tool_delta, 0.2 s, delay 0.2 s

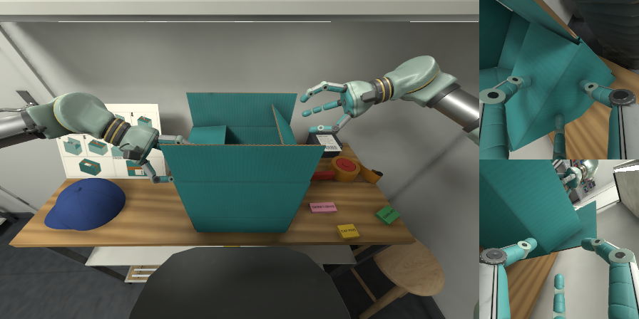R 194 250 431, -91 41 6, -15 -45 88, 79, tips 0 -48 146, 41 24 147, -41 24 147. L -147 336 317, 77 64 0, -32 38 -87, 79, tips 0 43 146, 49 -28 147, -39 -21 146. Base. Head 0 45. Camera 1375, 0 71 71, 100 0 0

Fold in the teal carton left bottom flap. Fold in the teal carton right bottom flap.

R505536548496496502501t500500500i500500500m500500500 L499501502500500500499t500502500i495502500m498498500 B500500500 E500500
